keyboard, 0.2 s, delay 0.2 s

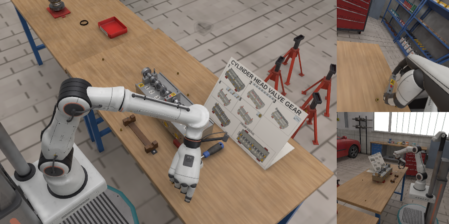R 80 1109 568, 0 100 0, -27 0 -96, 45, tips 21 21 176, 22 112 178, 9 63 94, -14 59 84, -30 58 76. Base. Camera 1178, 0 76 65, 100 0 0

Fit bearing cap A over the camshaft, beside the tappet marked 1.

> a10 r13 w32 q8 x15 thumb 0 2 -1 index 0 -2 -1 ring 0 1 -1 little -1 1 -1
